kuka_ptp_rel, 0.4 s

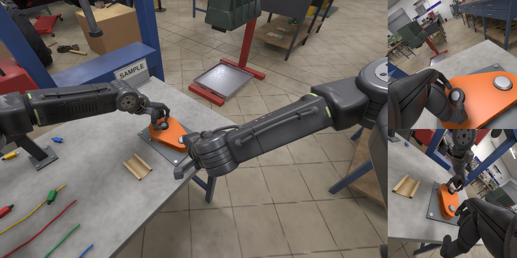R joints 98 24 -115 129 37 -70 99, 425 9 947, 9 3 -100, 92 37 9, 30, tips 13 10 91, 13 69 91, 5 36 63, -9 34 55, -18 33 50. L joints 88 40 -106 88 85 -37 29, 584 114 912, -16 -16 -97, -89 45 7, 22, tips 20 -14 93, 14 -61 92, 6 -37 53, -9 -36 47, -19 -35 43. Torso joints 735. Base. Head 0 49. Camera 133 1 1403, 66 0 -75, 0 -100 0

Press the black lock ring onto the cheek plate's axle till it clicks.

R: PTP_REL {A1 -0.09, A2 -0.09, A3 -0.04, A4 -0.03, A5 -0.11, A6 -0.06, A7 0.07}
L: PTP_REL {A1 3.26, A2 6.36, A3 1.48, A4 3.88, A5 4.35, A6 -3.53, A7 -4.83}
L: GRIP(30.2)
L: SET_thumb({thumb_x -6.1, thumb_y 3.1, thumb_z -0.7})
L: SET_index({index_x 0.0, index_y -6.0, index_z 0.1})
L: SET_middle({middle_x 0.0, middle_y 1.6, middle_z 7.1})
L: SET_ring({ring_x -0.2, ring_y 2.4, ring_z 5.5})
L: SET_little({little_x 0.7, little_y 1.7, little_z 5.1})
